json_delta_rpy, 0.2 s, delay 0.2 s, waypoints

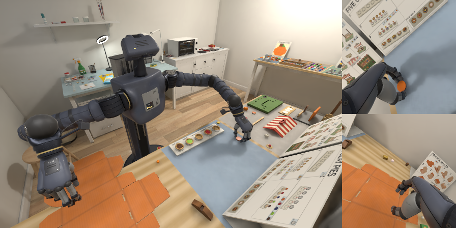R 311 -520 171, 0 1 -100, 93 -37 0, 39, tips 15 20 125, 23 74 126, 6 74 126, -10 40 66, -21 39 60. L 606 220 15, 0 0 -100, -95 32 0, 27, tips 15 -23 125, 24 -65 126, 6 -65 125, -10 -40 66, -22 -39 59. Base. Camera 701 -494 621, -54 62 -57, 76 64 -3

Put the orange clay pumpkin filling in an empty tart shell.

{"right": {"position": {"x": 0.2, "y": 0.4, "z": -0.3}, "rotation": {"roll": -0.3, "pitch": 0.1, "yaw": 0.7}, "grip": 0.42, "thumb": {"thumb_x": 0.1, "thumb_y": -0.1, "thumb_z": 0.1}, "middle": {"middle_x": 0.0, "middle_y": 0.1, "middle_z": 0.0}, "ring": {"ring_x": 0.1, "ring_y": -0.7, "ring_z": -0.1}, "little": {"little_x": 0.6, "little_y": 0.1, "little_z": -0.8}}, "left": {"position": {"x": -4.6, "y": -0.3, "z": 28.3}, "rotation": {"roll": -0.2, "pitch": 0.2, "yaw": 0.3}, "grip": 0.13, "thumb": {"thumb_x": 0.1, "thumb_y": -7.5, "thumb_z": -2.0}, "index": {"index_x": 0.0, "index_y": 3.5, "index_z": -1.1}, "middle": {"middle_x": 0.0, "middle_y": 0.1, "middle_z": -1.0}, "ring": {"ring_x": 0.0, "ring_y": 0.0, "ring_z": -2.5}, "little": {"little_x": 0.3, "little_y": -0.1, "little_z": -1.4}}}
